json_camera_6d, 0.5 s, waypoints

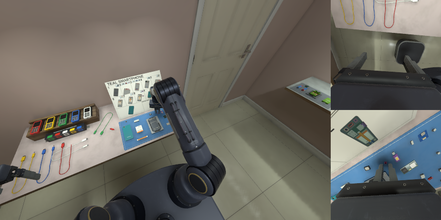R -64 16 911, 0 64 76, 100 3 -2, 14. L -571 286 426, 0 64 76, 92 -31 26, 110. Base. Head -24 50. Camera 736, 0 -64 -77
{"right": {"position": [-0.064, 0.016, 0.911], "rotation": [0.033, -0.764, 0.645, 0.999, 0.027, -0.019], "gripper": 0.014}, "left": {"position": [-0.571, 0.286, 0.426], "rotation": [-0.403, -0.699, 0.590, 0.915, -0.309, 0.259], "gripper": 0.110}, "base": [0.000, 0.000, 0.000], "head": [-0.415, 0.870]}

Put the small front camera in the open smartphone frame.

{"right": {"position": [-0.065, 0.025, 0.921], "rotation": [0.030, -0.765, 0.644, 1.000, 0.025, -0.017], "gripper": 0.014}, "left": {"position": [-0.571, 0.286, 0.426], "rotation": [-0.403, -0.699, 0.590, 0.915, -0.308, 0.260], "gripper": 0.110}, "base": [0.000, 0.000, 0.000], "head": [-0.414, 0.870]}
